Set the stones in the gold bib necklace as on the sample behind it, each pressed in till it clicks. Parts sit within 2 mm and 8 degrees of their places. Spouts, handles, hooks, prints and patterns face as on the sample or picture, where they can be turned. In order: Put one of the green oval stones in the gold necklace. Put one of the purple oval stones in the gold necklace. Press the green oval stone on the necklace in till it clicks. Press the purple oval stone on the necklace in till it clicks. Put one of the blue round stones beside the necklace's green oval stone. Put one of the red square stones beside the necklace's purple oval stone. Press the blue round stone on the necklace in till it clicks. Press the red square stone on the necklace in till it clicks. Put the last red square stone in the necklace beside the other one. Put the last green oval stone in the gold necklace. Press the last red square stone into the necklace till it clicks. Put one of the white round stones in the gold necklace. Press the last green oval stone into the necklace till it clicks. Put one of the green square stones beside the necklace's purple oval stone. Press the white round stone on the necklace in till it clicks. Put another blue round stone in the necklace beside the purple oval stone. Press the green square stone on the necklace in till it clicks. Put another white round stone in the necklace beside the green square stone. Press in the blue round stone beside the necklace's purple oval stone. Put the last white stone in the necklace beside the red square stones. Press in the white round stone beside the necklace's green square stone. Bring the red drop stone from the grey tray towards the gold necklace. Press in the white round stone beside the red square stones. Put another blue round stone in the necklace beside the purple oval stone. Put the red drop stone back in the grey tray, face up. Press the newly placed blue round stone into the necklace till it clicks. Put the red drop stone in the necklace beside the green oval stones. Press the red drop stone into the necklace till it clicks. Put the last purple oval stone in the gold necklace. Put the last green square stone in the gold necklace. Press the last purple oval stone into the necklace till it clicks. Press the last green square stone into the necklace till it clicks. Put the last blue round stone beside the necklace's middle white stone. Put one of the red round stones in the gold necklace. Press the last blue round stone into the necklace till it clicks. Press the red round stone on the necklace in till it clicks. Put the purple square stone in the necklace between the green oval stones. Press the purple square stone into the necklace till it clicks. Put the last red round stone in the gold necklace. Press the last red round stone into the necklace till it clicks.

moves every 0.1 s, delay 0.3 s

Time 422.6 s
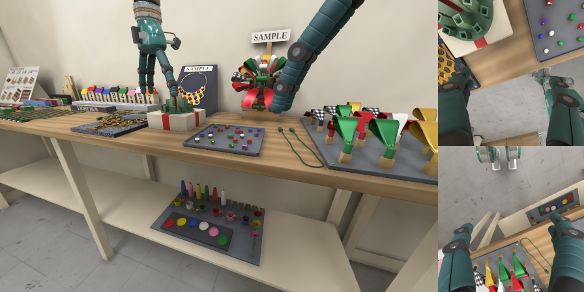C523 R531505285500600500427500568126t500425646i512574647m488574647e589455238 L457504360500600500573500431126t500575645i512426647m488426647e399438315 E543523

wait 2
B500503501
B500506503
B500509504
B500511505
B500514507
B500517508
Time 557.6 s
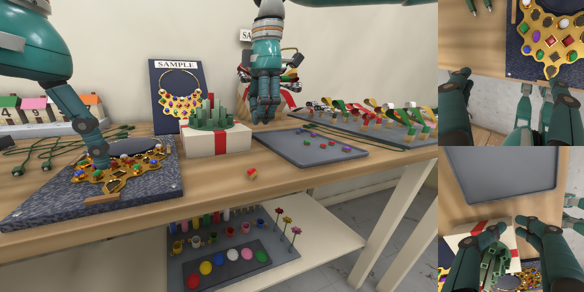C523 R521519338500600499519500402014t500484645i512515646m488515646e591466307 L442518289475597492592526529126t500575645i512426647m488426647e394443258 E484523

R542512531500504500500
R540512530501504500500e505501498
R536512527501503500500
R530511522501503500500
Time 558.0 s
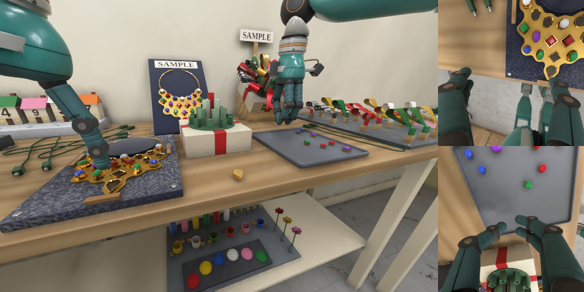C523 R543523354500600499512499401014t500484645i512515646m488515646e598467304 L442518289475597492592526529126t500575645i512426647m488426647e394443258 E484523

R521510516
R512509509500501499500
R505507504
R501504501
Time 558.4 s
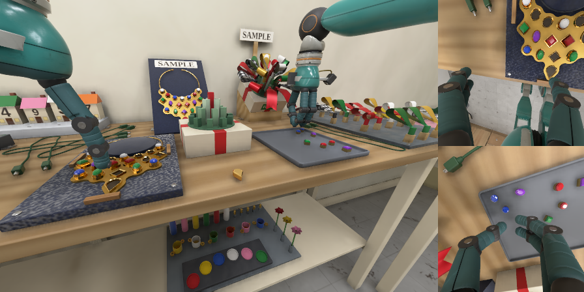C523 R558528366499600500507500400014t500484645i512515646m488515646e599468303 L442518289475597492592526529126t500575645i512426647m488426647e394443258 E484523

hold
hold
hold
hold
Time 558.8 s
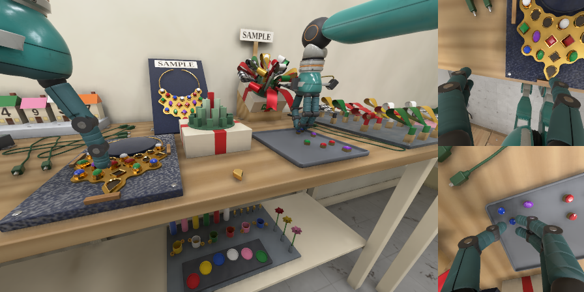C523 R562531369500600500506500400014t500484645i512515646m488515646e598469303 L442518289475597492592526529126t500575645i512426647m488426647e394443258 E484523

R500503501t500496500i500504500m500504500
R500506501
R500508501
R501508500
R500506500
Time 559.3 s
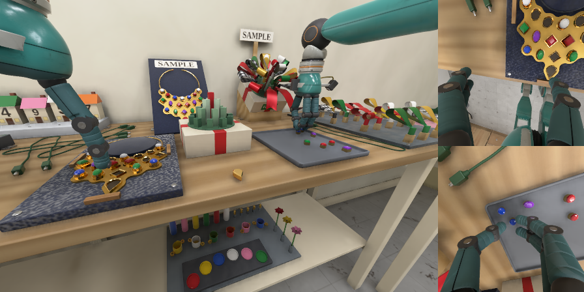C523 R562532369500600500506500400015t500483645i512515646m488515646e598470304 L442518289475597492592526529126t500575645i512426647m488426647e394443258 E484523

R500504500
hold
hold
Rt500504500i500496500m500496500
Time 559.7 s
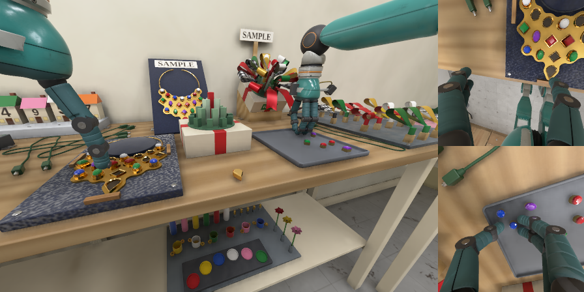C523 R562535369500600500506500400022t500480645i512519647m488519646e598471304 L442518289475597492592526529126t500575645i512426647m488426647e394443258 E484523

hold
R501501500t500505500i500495500m500496500
Rt500505500i500495500m500495500
Rt500505500i500495500 L500500500
Rt500505500i500495500m500495500
Rt500505500i500495500m500495500
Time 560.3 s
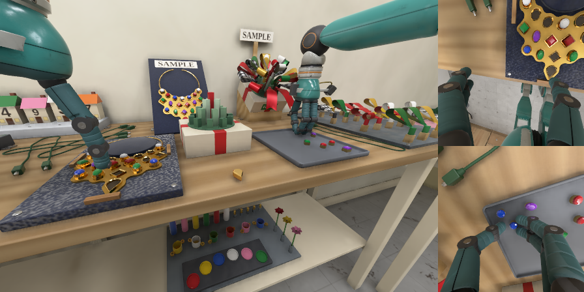C523 R562535369500600500506500400016t500483645i512516646m488516646e598471304 L442518289475597492592526529126t500575645i512426647m488426647e394443258 E484523

Rt500505500i500495500m500495500
R500501500t500499500i500495500m500500499
Rt500502499i500499499m500498499
Rt500503499i500498499m500497499
